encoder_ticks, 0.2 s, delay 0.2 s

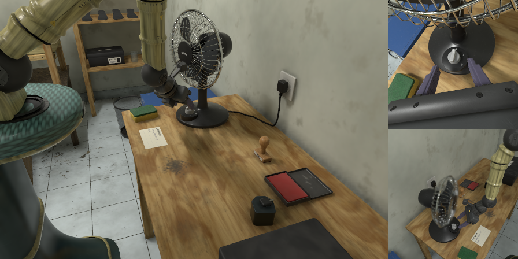R joints 4 49 15 131 -24 -37 -15, 528 153 89, 52 45 -73, 66 -75 0, 58. Torso joints 658. Camera 265 -722 533, 28 81 -52, 94 -33 0
2098,2604,2223,3541,1776,1629,1881,58,658

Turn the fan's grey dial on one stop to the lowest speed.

2095,2609,2224,3537,1776,1627,1879,58,658
